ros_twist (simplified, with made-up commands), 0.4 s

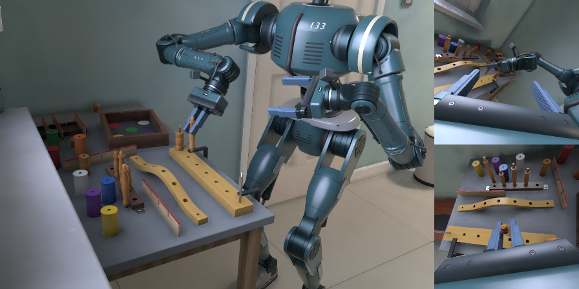R 487 -92 139, 67 -2 -74, -3 -100 0, 15. L 385 130 274, 25 -95 -16, -86 -30 42, 110. Base. Camera 1257 698 586, -68 -61 -41, -68 73 5

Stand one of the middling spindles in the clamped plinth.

right_twist: {linear: {x: -0.026, y: 0.021, z: -0.074}, angular: {x: 0.01, y: -0.01, z: -0.01}}
right_gripper: {position: 0.000}
left_twist: {linear: {x: 0.000, y: 0.000, z: 0.000}, angular: {x: 0.00, y: 0.00, z: 0.00}}
left_gripper: {position: 0.110}
cmd_vel: {linear: {x: 0.000, y: 0.000}, angular: {z: 0.000}}
